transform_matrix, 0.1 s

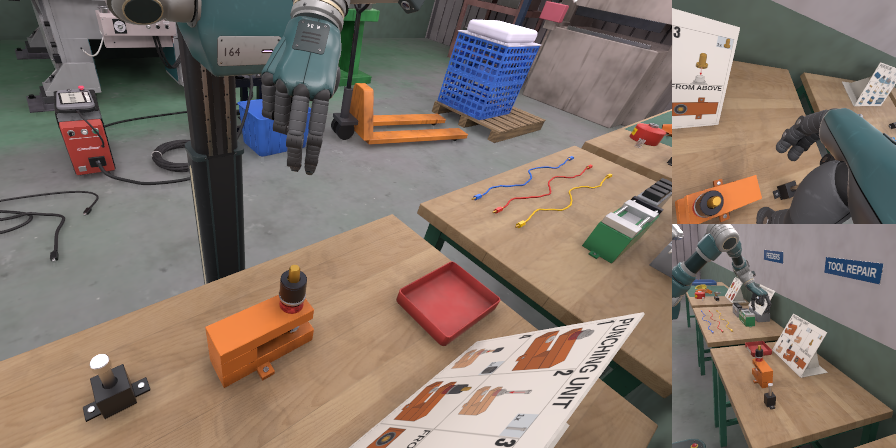R 498 -84 393, -1 -2 -100, 75 -67 1, 56, tips 15 12 124, 24 82 125, 6 83 125, -10 40 66, -21 39 60. Base. Camera 832 -311 593, -60 52 -61, 57 81 14
matrix: 0.665 0.747 -0.011 0.498 0.746 -0.665 -0.020 -0.084 -0.022 0.005 -1.000 0.393; gripper: 0.056; thumb: 0.015 0.012 0.124; index: 0.024 0.082 0.125; middle: 0.006 0.083 0.125; ring: -0.010 0.040 0.066; little: -0.021 0.039 0.060
base: 0.000 0.000 0.000

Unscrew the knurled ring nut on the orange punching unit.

matrix: 0.665 0.747 -0.011 0.498 0.747 -0.665 -0.020 -0.084 -0.022 0.005 -1.000 0.371; thumb: 0.015 0.011 0.124; middle: 0.007 0.082 0.126
